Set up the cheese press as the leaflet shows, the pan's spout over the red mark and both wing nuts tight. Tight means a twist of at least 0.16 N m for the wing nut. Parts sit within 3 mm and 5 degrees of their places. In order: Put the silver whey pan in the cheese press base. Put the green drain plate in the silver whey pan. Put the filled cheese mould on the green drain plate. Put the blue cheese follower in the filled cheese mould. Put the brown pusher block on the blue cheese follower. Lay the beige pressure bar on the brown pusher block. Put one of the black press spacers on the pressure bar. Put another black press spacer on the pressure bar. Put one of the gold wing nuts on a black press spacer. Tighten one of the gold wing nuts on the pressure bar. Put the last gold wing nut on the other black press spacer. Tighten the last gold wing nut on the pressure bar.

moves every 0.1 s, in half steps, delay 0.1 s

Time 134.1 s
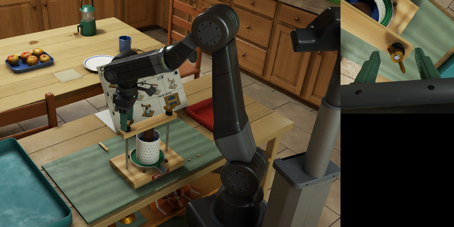C532 R479699540500600500478500402056e540588493

R503498499500452500500
R503500499500408500500
R503500499500386500500
R502498501500382500500
R502498501500382500500
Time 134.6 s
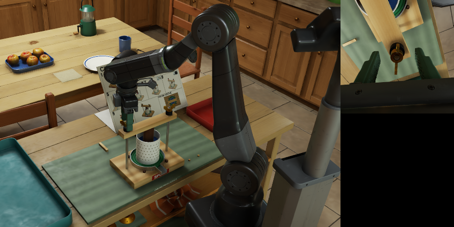C532 R479699540500600500555500416056e540588493

R502498501500382500500
R503500499500382500500
R503500499500382500500
R503498499500382500500
R502498501500382500500
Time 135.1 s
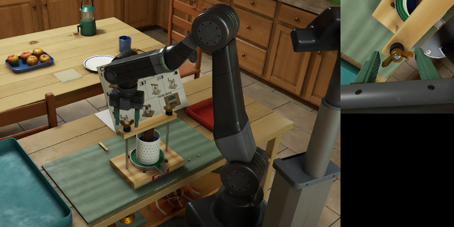C532 R479699540500600500599500511056e540588493

R502498501500382500500
R502500501500382500500
R503500499500382500500
R503498499500382500500
R503498499500382500500
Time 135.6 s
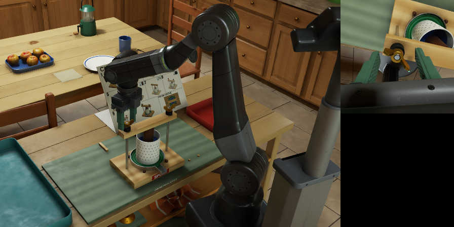C532 R479699540500600500534500594056e540588493

R502498501500382500500
R502500501500382500500
R503500499500390500460
R503500499500432500460
R503498499502476501460
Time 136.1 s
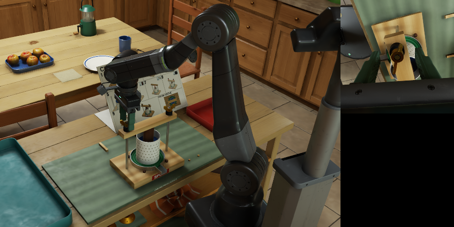C532 R479699540500600500443500582056e540588493

hold
R502498501500500500463
hold
hold
hold
R503500499500550500500
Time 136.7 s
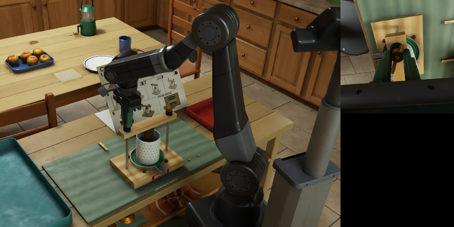C532 R479699540500600500442500581018e540588493

R503500499500598500500
R502500501500616500500
R502500501500618500500
R502500501500618500500
R502500501500618500500
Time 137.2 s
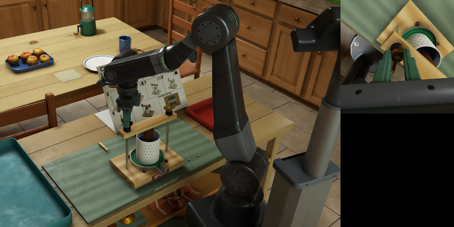C532 R479699540500600500528500596018e540588493

R502500501500618500500
R502500501500618500500
R502500501500618500500
R502500501499618502500
R502500501499618502500
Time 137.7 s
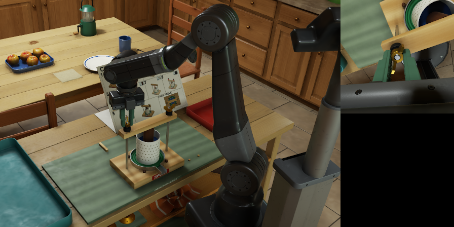C532 R479699540500600500598500518018e540588493

R502500501500618500500
R502500501500618500500
R502500501500618500500
R502500501500618500500
R502500501500618500500
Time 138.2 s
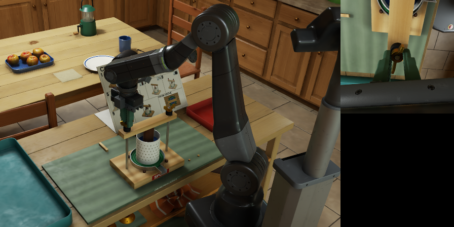C532 R479699540500600500560500420018e540588493

R502500501500618500500
R502500501500610500538
R502500501500570500500
R502500501500526500500
hold
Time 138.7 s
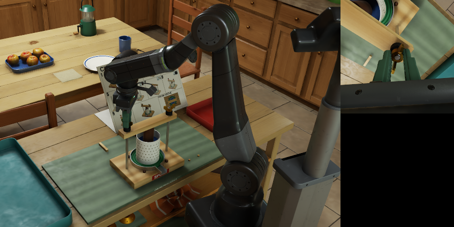C532 R479699540500600500478500402032e540588493

R503498499
hold
R503498499500492500500
R503500499500450500500
R500500500500406500500
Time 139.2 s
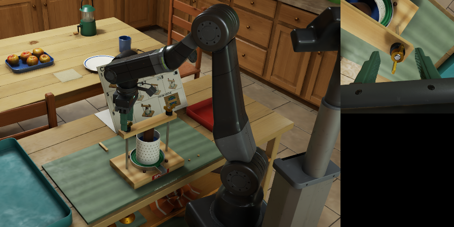C532 R479699540500600500485500401056e540588493

R502498501500384500500
R503498499500380500500
R503498499500380500500
R503500499500380500500
R502500501499382502500
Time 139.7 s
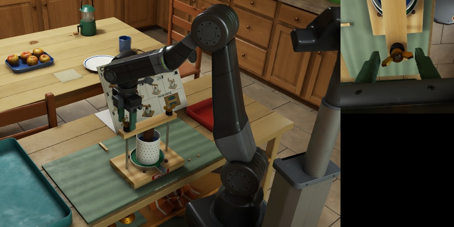C532 R479699540500600500580500440056e540588493

R502498501499382502500
R502498501500380500500
R503498499500380500500
R503500499500380500500
R503500499500380500500
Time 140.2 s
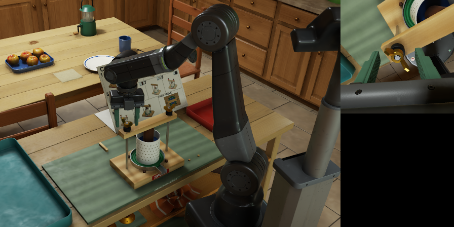C532 R479699540500600500589500546056e540588493

R503498499500380500500
R502498501502382501500
R502498501502382501500
R503500499500380500500
R503500499500380500500
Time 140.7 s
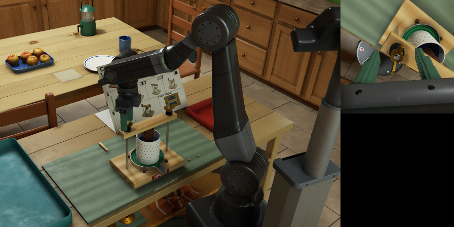C532 R479699540500600500498500600056e540588493

R502498501500380500500
R502498501500380500500
R503500499500382500500
R503500499500382500500
R503498499500380500500
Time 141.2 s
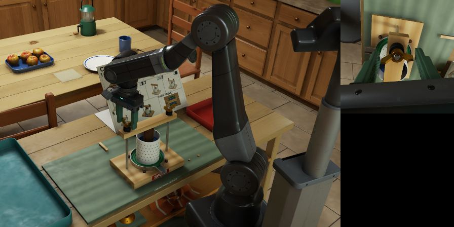C532 R479699540500600500409500542056e540588493

R502498501500380500500
R502498501502380501500
R502500501499380502500
R503500499499388502460
R503498499500430500460
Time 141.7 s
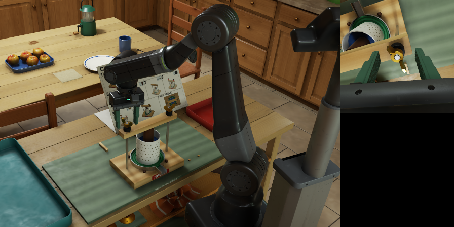C532 R479699540500600500423500436056e540588493

R503498499500476500460
hold
hold
R502498501500500500463
hold
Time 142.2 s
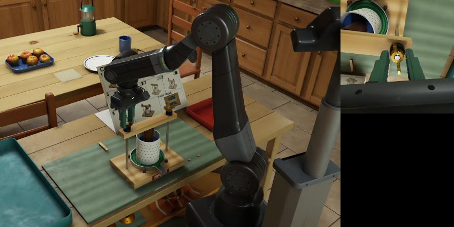C532 R479699540500600500437500422019e540588493

hold
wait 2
R503498499500550500500
R503498499500600500500
R503498499500618500500
R503498499500618500500
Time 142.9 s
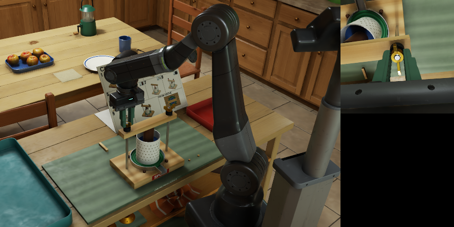C532 R479699540500600500409500459019e540588493

R503498499500620500500
R503498499500620500500
R503498499500620500500
R503498499500620500500
R503498499500620500500
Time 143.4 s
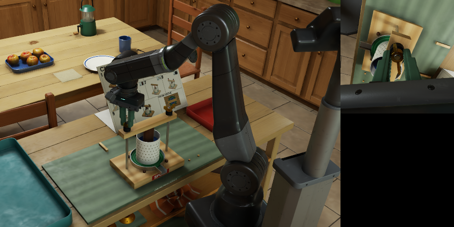C532 R479699540500600500423500564019e540588493

R503498499500618500500
R503498499500618500500
R503498499500620500500
R503498499500620500500
R503498499500620500500
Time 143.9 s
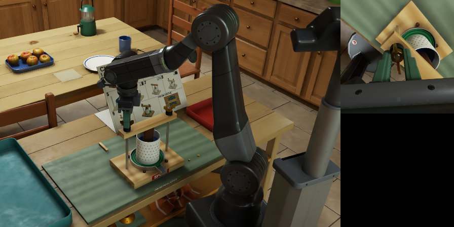C532 R479699540500600500524500597019e540588493

R503498499499620502500
R503498499499620502500
R503498499500620500500
R503498499500620500500
R503498499499620502500
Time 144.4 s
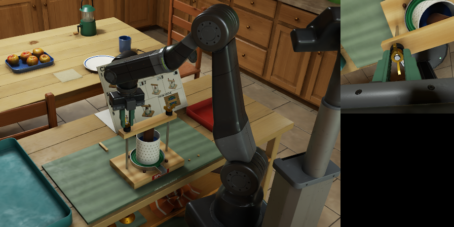C532 R479699540500600500598500520019e540588493

R503498499499620502500
R503498499500620500500
R503498499500620500500
R503498499499620502500
R503498499499618502500
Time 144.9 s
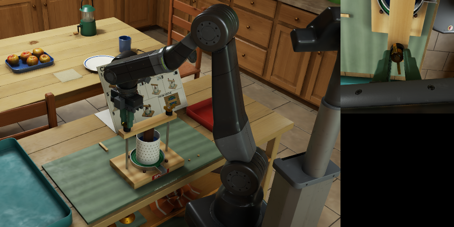C532 R479699540500600500560500420019e540588493

R503498499500618500500
R503498499500612500537
R503498499500570500500
R503498499500526500500
hold
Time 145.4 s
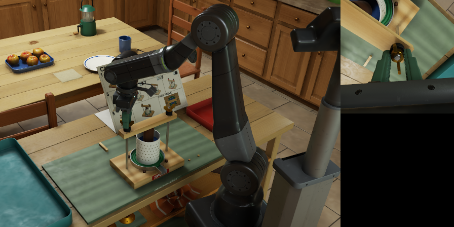C532 R479699540500600500479500402042e540588493

hold
hold
R502500501500492500500
R502500501500450500500
R502498501500404500500
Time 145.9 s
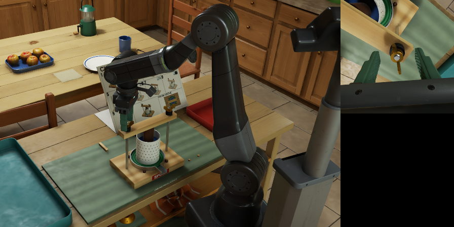C532 R479699540500600500485500401056e540589493

R503498499500384500500
R503498499500382500500
R503500499500380500500
R502500501500380500500
R502498501500380500500
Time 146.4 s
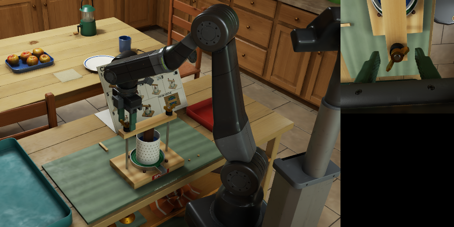C532 R479699540500600500580500440056e540589493

R502498501500382500500
R503498499500382500500
R503500499500380500500
R503500499500380500500
R503500499500380500500
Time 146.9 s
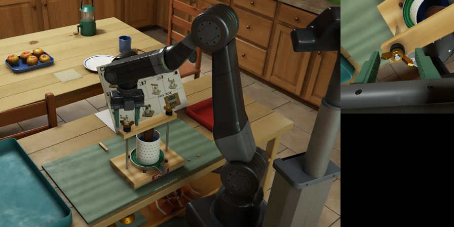C532 R479699540500600500589500546056e540588493

R502498501500380500500
R502498501500380500500
R503498499500382500500
R503498499500382500500
R503498499500380500500
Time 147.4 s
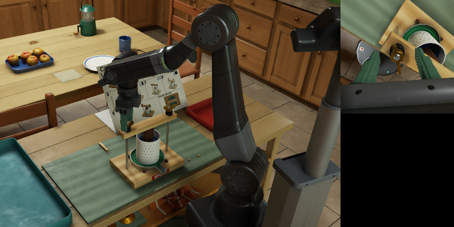C532 R479699540500600500498500600056e540588493

R502500501500380500500
R502500501502380501500
R502500501502380501500
R503498499500380500500
R503498499500382500500
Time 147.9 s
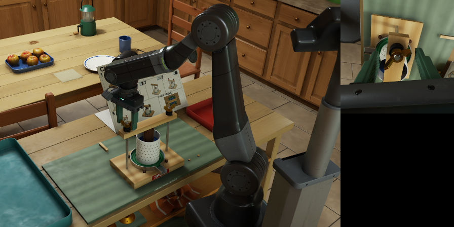C532 R479699540500600500409500541056e540588493

R503498499500382500500
R503498499500380500500
R502500501500380500500
R502500501500388500460
R502498501500430500460
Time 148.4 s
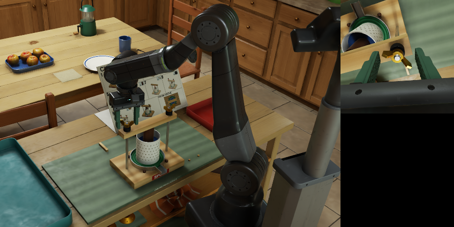C532 R479699540500600500423500436056e540589493

R503498499499476502460
R503500499499496502460
R503500499500500500476
hold
hold
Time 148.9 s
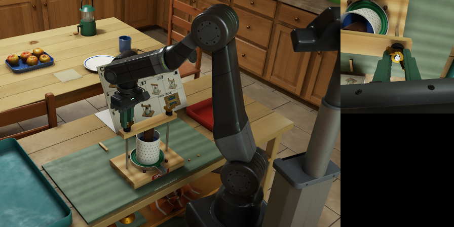C532 R479699540500600500438500422018e540588493

hold
R502500501500548500507
R502500501500596500500
R502500501500614500500
R502500501500616500500
R502500501500616500507
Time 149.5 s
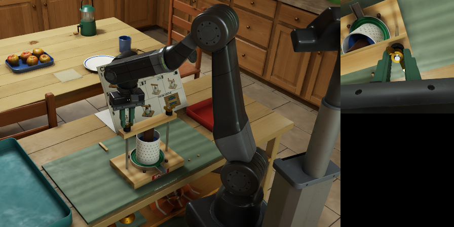C532 R479699540500600500403500478019e540588493

R502500501500616500500
R503500499500616500500
R503500499500616500500
R503500499500616500500
R503500499500616500500
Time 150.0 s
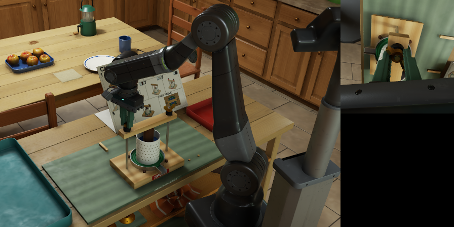C532 R479699540500600500435500576019e540588493

R503500499500616500500
R503500499498616499500
R503500499498616499500
R503500499500616500500
R503500499500616500500
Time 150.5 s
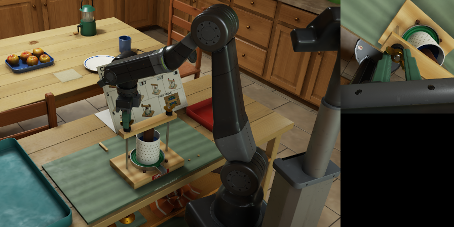C532 R479699540500600500537500593019e540589493

R503500499500616500500
R503500499500616500500
R503500499499616502500
R503500499499616502500
R503500499500616500500
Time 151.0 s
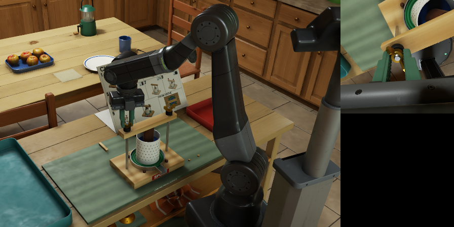C532 R479699540500600500599500511019e540588493

R503500499500616500500
R503500499500612500500
R503500499500594500500
R501500498500574500500
R501498498499560502500
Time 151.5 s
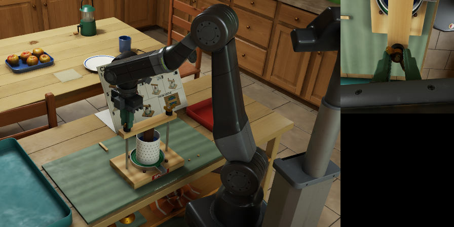C532 R479700540500600500565500424019e539589493

R503498499499550502507
R503498499500540500500
R503498499500534500500
R503498499500528500500
R503498499500520500500
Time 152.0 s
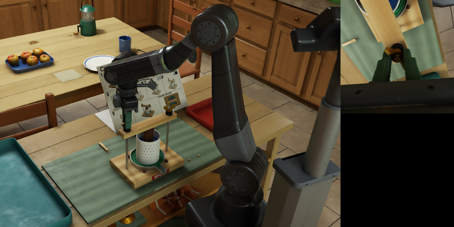C532 R479700540500600500530500405019e540589493

R503498499500512500507
R503498499500508500507
hold
R503498499500506500507
hold
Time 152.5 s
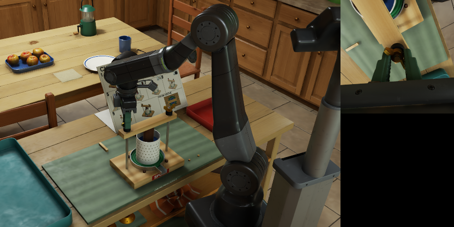C532 R479700540500600500525500403020e540589493

hold
R502498501500504500524
hold
hold
R503500499
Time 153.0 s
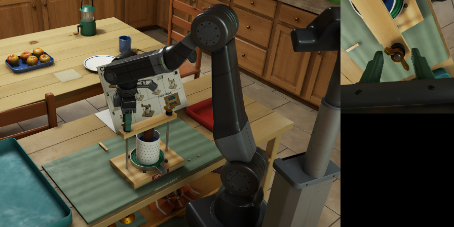C532 R479699540500600500524500403045e540589493

hold
hold
hold
R503470499
R508442496500500500540
R529430482499500502540
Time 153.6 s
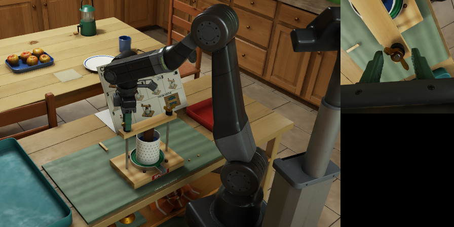C532 R479695540500600500523500403045e543587491

R554432467500500500540
R574442452500500500540
R581456448500500500540
R571468455500500500533
R550476467
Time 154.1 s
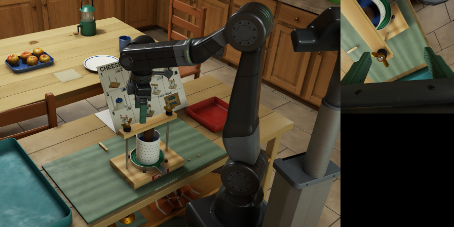C532 R495680529499600501523501403085e566583480

R526488483
hold
R500500500
hold
hold
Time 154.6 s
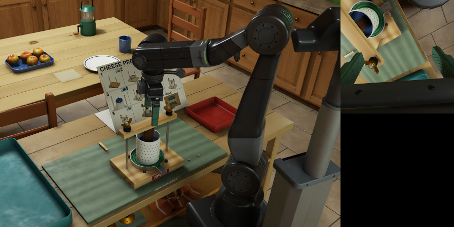C532 R500678526500600500523500403110e570582478

hold
hold
hold
R499500502
hold
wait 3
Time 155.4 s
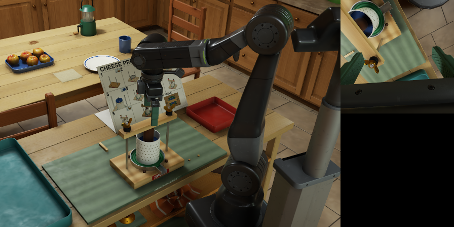C532 R500678526500600500523500403110e570582478

hold
hold
hold
hold
hold
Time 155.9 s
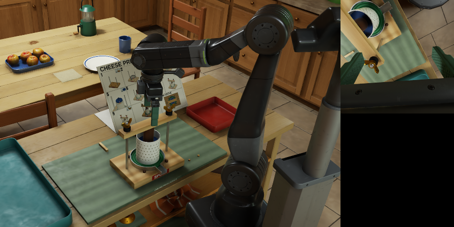C532 R500678526500600500523500403110e570582478

done
